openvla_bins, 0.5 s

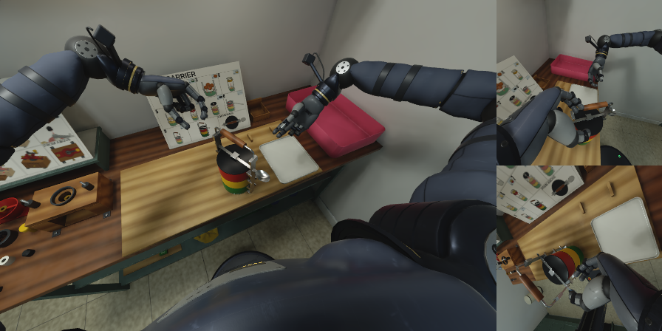R 98 -110 513, -72 66 -19, -9 18 98, 29, tips 15 25 125, 24 69 125, 7 68 125, -10 40 66, -22 39 59. L -141 -122 431, 51 80 31, -65 60 -48, 40, tips 15 -19 125, 24 -74 125, 6 -74 125, -10 -40 66, -22 -39 60. Head -19 56. Camera 618, 0 -56 -83

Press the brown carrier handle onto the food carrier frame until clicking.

done
